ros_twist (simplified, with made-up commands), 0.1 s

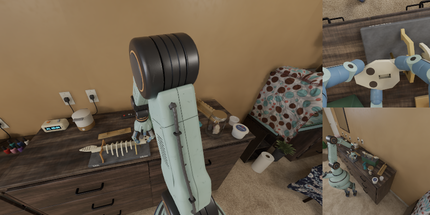R 295 -236 1028, -1 1 -100, 100 -1 -1, 46, tips 0 -27 146, 32 19 146, -25 15 146. Base. Head -64 36. Camera 8 132 1580, 36 -73 -59, -90 -44 0

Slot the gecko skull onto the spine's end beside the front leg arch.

twist: {linear: {x: 0.000, y: 0.000, z: 0.000}, angular: {x: 0.00, y: 0.00, z: 0.00}}
gripper: {position: 0.031}
thumb: {thumb_x: 0.000, thumb_y: -0.013, thumb_z: 0.005}
index: {index_x: 0.028, index_y: 0.010, index_z: 0.017}
middle: {middle_x: -0.040, middle_y: 0.016, middle_z: 0.019}
cmd_vel: {linear: {x: 0.000, y: 0.000}, angular: {z: 0.00}}
head: {pan: 0.00, tilt: 0.00}
